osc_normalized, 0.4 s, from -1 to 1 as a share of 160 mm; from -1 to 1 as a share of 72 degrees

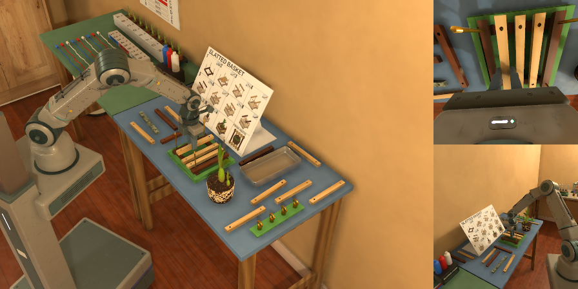R 427 -362 59, 1 0 -100, -39 -92 -1, 17. Base. Camera -698 -1194 1298, 63 40 -66, 53 -85 -2

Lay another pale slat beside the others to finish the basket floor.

[0.001, -0.001, -0.052, 0.000, 0.000, 0.004, 1.00, 0.000, 0.000, 0.000]
